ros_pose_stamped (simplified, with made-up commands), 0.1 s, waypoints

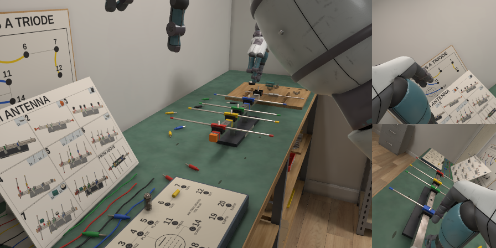R 645 -286 168, 0 11 -99, 4 99 11, 15, tips 21 33 153, 23 83 155, 8 54 93. L 625 547 452, 42 -7 -91, -89 16 -42, 119, tips 21 14 152, 30 -130 154, 6 -130 154. Base. Camera 286 1056 498, 42 -83 -37, -89 -46 0
right_pose: {position: {x: 0.6454, y: -0.2858, z: 0.1685}, orientation: {x: -0.021, y: -0.998, z: -0.054, w: 0.002}}
right_gripper: {position: 0.0149}
right_thumb: {thumb_x: 0.0212, thumb_y: 0.0332, thumb_z: 0.1532}
right_index: {index_x: 0.0228, index_y: 0.0827, index_z: 0.1548}
right_middle: {middle_x: 0.0085, middle_y: 0.0543, middle_z: 0.0928}
left_pose: {position: {x: 0.6250, y: 0.5474, z: 0.4516}, orientation: {x: -0.628, y: 0.747, z: -0.165, w: 0.139}}
left_gripper: {position: 0.1190}
left_thumb: {thumb_x: 0.0214, thumb_y: 0.0136, thumb_z: 0.1519}
left_index: {index_x: 0.0299, index_y: -0.1296, index_z: 0.1536}
left_middle: {middle_x: 0.0058, middle_y: -0.1301, middle_z: 0.1545}
base: {forward: 0.0000, left: 0.0000, turn_left: 0.000}

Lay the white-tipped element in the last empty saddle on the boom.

right_pose: {position: {x: 0.6413, y: -0.3198, z: 0.1675}, orientation: {x: -0.026, y: -0.998, z: -0.062, w: 0.004}}
right_gripper: {position: 0.0143}
right_thumb: {thumb_x: 0.0213, thumb_y: 0.0336, thumb_z: 0.1527}
right_index: {index_x: 0.0227, index_y: 0.0826, index_z: 0.1548}
right_middle: {middle_x: 0.0089, middle_y: 0.0537, middle_z: 0.0930}
left_pose: {position: {x: 0.6254, y: 0.5471, z: 0.4525}, orientation: {x: -0.629, y: 0.747, z: -0.165, w: 0.139}}
left_thumb: {thumb_x: 0.0214, thumb_y: 0.0135, thumb_z: 0.1519}
